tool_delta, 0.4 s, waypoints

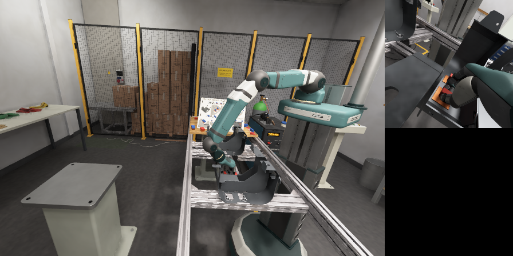R 209 523 750, -3 97 25, 100 3 0, 9, tips 15 35 124, 20 58 125, 4 59 125. Base. Camera 517, 2 34 94, 100 -5 0

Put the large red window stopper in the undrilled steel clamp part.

R501500501500500500511t500494500i500506500m500506500 B501500500
